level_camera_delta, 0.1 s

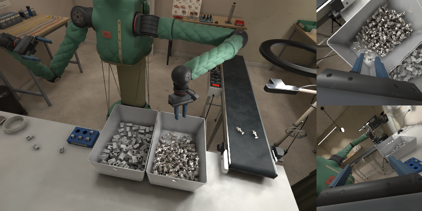R -574 431 818, 97 7 -22, -23 39 -89, 110. L 141 611 555, 9 95 -29, -91 -4 -42, 32. Base. Camera 822, 3 70 71, 100 -5 0

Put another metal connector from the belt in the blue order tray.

R500500500500500500500 L558494500508497503500 B500500500
